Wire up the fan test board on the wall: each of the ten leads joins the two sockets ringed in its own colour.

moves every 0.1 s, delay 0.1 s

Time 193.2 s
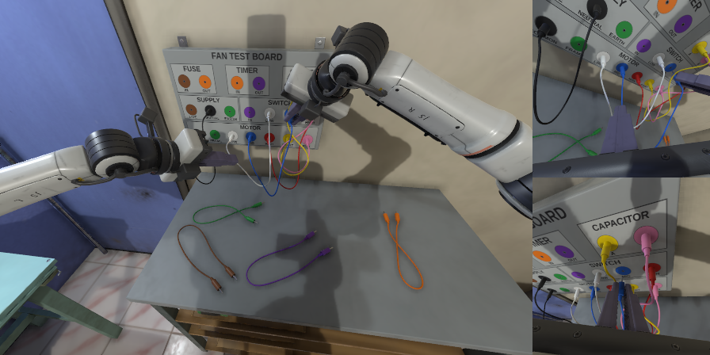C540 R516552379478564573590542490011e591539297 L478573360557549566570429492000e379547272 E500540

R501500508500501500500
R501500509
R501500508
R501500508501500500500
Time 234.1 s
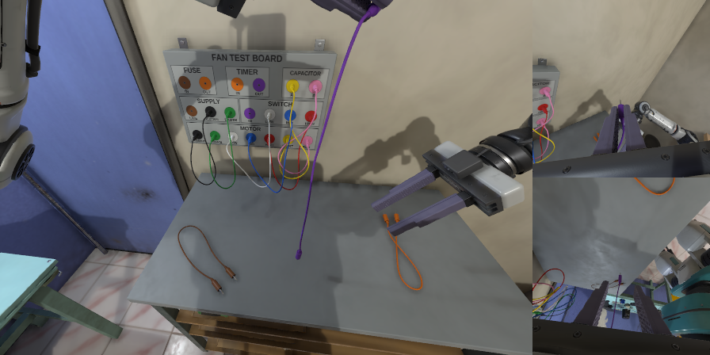C540 R558577313430571493510500400049e634543250 L528495319586530541550446433011e416526298 E500540

R486509498501499500500
R478516496502498499500
R470521496502498500500
R462526495502499501500
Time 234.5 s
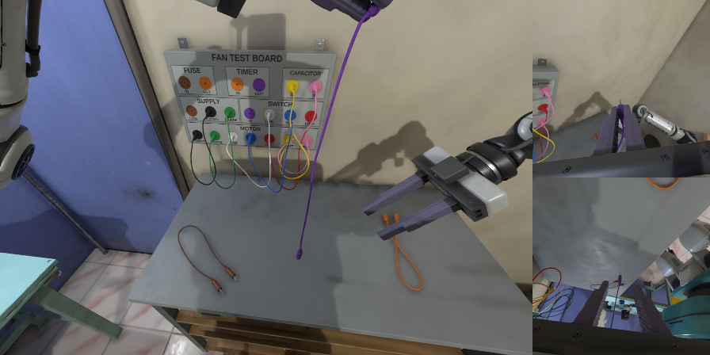C540 R550582312430571493512502401049e633545252 L528495319586530541551446433011e416526298 E500540

R458528495502500501500
R460527495502501501500
R466522496501502502500
R475516497501502502500
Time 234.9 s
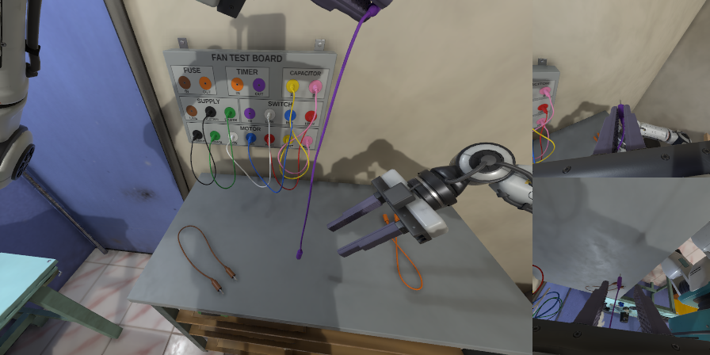C540 R533594310429570495512504401049e630551257 L528495319586530541551446433011e416526298 E500540

R484511498501502501500
R492505499
hold
hold
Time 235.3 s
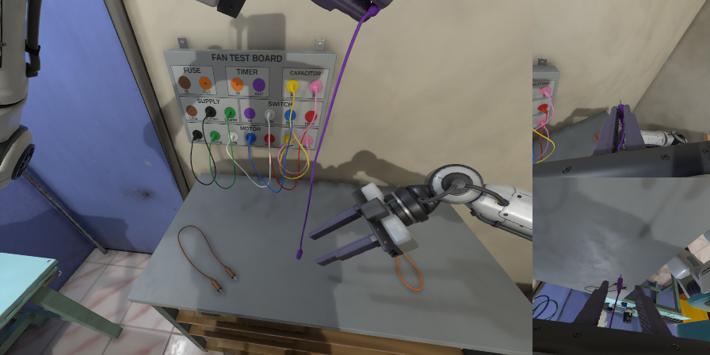C540 R526598309428569497510505401049e629552258 L528495319586530541551446433011e416526298 E500540

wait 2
R496502500
R491505500
R487508499
R485510499
